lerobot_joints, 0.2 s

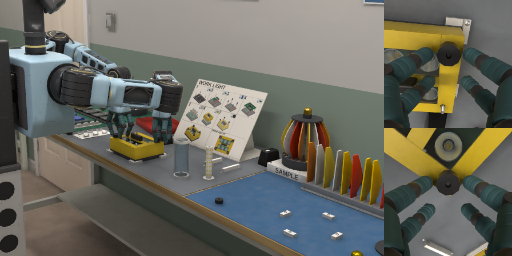R joints 80 16 -84 77 -100 91 -158, 512 -33 75, 0 0 -100, 77 63 0, 31, tips 18 -24 131, 19 23 131, -19 24 131, -19 -24 131. L joints 106 37 -116 112 -83 71 166, 421 118 77, 0 0 -100, -9 100 0, 31, tips 18 24 131, 19 -23 131, -19 -23 131, -19 24 131. Torso joints 652. Base. Camera -575 -1484 604, 62 74 -26, 77 -64 2
{"right_j1.pos": 80.1, "right_j2.pos": 16.0, "right_j3.pos": -84.1, "right_j4.pos": 77.5, "right_j5.pos": -100.1, "right_j6.pos": 91.2, "right_j7.pos": -158.4, "right_grip.pos": 28, "right_thumb_x.pos": 18.3, "right_thumb_y.pos": -23.5, "right_thumb_z.pos": 131.2, "right_index_x.pos": 18.6, "right_index_y.pos": 23.5, "right_index_z.pos": 130.8, "right_middle_x.pos": -18.6, "right_middle_y.pos": 23.6, "right_middle_z.pos": 131.2, "right_ring_x.pos": -18.6, "right_ring_y.pos": -23.6, "right_ring_z.pos": 131.2, "left_j1.pos": 106.4, "left_j2.pos": 37.1, "left_j3.pos": -115.7, "left_j4.pos": 112.2, "left_j5.pos": -83.4, "left_j6.pos": 70.9, "left_j7.pos": 166.4, "left_grip.pos": 27, "left_thumb_x.pos": 18.5, "left_thumb_y.pos": 23.5, "left_thumb_z.pos": 131.0, "left_index_x.pos": 18.6, "left_index_y.pos": -23.4, "left_index_z.pos": 131.2, "left_middle_x.pos": -18.6, "left_middle_y.pos": -23.2, "left_middle_z.pos": 131.3, "left_ring_x.pos": -18.6, "left_ring_y.pos": 23.6, "left_ring_z.pos": 131.0, "t1.pos": 652.2, "forward.pos": 0.0, "left.pos": 0.0, "turn_left.pos": 0.0}

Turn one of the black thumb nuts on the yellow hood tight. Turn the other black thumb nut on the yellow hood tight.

{"right_j1.pos": 80.2, "right_j2.pos": 15.9, "right_j3.pos": -84.1, "right_j4.pos": 77.4, "right_j5.pos": -100.0, "right_j6.pos": 91.3, "right_j7.pos": -158.6, "right_grip.pos": 28, "right_thumb_x.pos": 18.3, "right_thumb_y.pos": -23.5, "right_thumb_z.pos": 131.3, "right_index_x.pos": 18.6, "right_index_y.pos": 23.4, "right_index_z.pos": 130.8, "right_middle_x.pos": -18.6, "right_middle_y.pos": 23.4, "right_middle_z.pos": 130.5, "right_ring_x.pos": -18.6, "right_ring_y.pos": -23.5, "right_ring_z.pos": 130.5, "left_j1.pos": 106.4, "left_j2.pos": 37.1, "left_j3.pos": -115.7, "left_j4.pos": 112.1, "left_j5.pos": -83.4, "left_j6.pos": 70.9, "left_j7.pos": 166.3, "left_grip.pos": 28, "left_thumb_x.pos": 18.5, "left_thumb_y.pos": 23.9, "left_thumb_z.pos": 131.0, "left_index_x.pos": 18.6, "left_index_y.pos": -23.4, "left_index_z.pos": 131.1, "left_middle_x.pos": -18.6, "left_middle_y.pos": -22.3, "left_middle_z.pos": 130.6, "left_ring_x.pos": -18.6, "left_ring_y.pos": 22.8, "left_ring_z.pos": 130.7, "t1.pos": 652.2, "forward.pos": 0.2, "left.pos": -0.2, "turn_left.pos": 0.0}
